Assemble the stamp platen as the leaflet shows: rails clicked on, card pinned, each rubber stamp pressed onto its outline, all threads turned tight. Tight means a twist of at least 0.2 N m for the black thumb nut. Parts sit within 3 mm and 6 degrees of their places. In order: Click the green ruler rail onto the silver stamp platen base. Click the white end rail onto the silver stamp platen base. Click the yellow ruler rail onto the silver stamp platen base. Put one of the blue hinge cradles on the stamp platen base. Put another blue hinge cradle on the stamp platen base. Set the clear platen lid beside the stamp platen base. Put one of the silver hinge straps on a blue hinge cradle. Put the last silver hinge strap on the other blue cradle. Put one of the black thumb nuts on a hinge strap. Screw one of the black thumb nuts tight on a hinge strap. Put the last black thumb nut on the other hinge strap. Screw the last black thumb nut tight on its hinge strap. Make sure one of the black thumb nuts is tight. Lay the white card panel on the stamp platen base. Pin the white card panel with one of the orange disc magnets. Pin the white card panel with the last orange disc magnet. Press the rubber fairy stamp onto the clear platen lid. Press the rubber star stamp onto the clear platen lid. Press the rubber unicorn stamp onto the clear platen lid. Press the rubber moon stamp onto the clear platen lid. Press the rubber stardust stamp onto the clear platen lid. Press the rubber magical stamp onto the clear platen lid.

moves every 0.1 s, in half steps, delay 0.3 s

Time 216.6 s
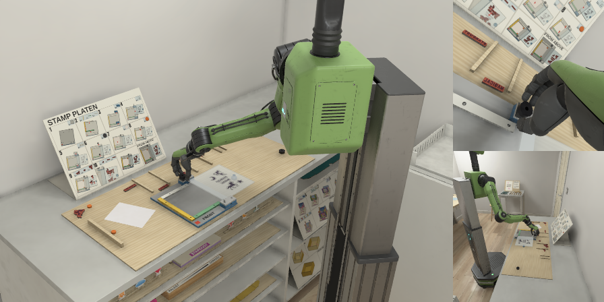C530 R463757655502599514422493562029t514525624i524569625m507569625r490540566e552683638

hold
Rt501504500i500496500m500497500
R501502502t501505500i500495500m500496500
R501504502500504500500t500505500i500495500m500495500
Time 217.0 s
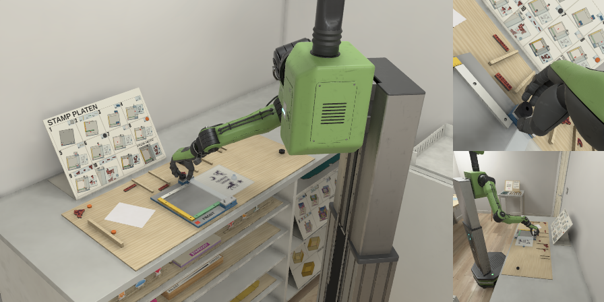C530 R463757655500598519412491547029t514525624i524569625m507569625r490540566e553682639

R498502501498506499500t500505500i500499500m500495500
R500500500498508501500t500502499i500498499m500499499
R500500500496516501500t501508497i499495498m499497498r500500498
R498500501492528500500t502512496i499493498m499495497r500500497
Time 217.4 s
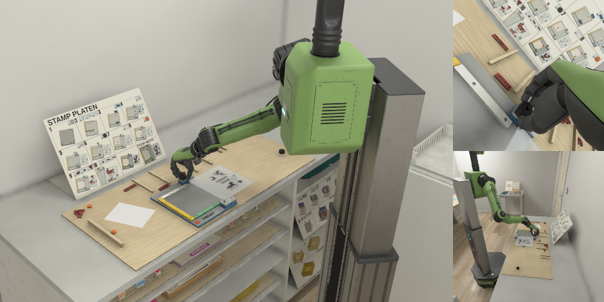C530 R463758655500598518413491548021t515529625i524565626m507565625r490540566e552683638

R499500502487554504500t502511497m500495498
R499498504481582505500m500496499r500500497
R499498504479594508500r500500497
R499498502484596509500t502512497
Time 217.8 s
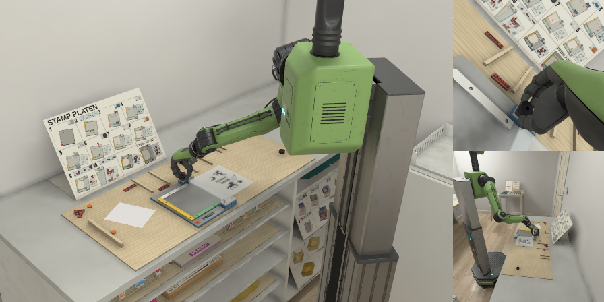C530 R463758655502599513423493563019t514530624i524564625m506564624r490541564e550685636

R499498504489596505500t503513496i499493498m500496498r500501497
R499498502492598500500t503515495m500495498
R499498502497598497500t503516495i498493498r500501497
R499498502500598494500r500501497
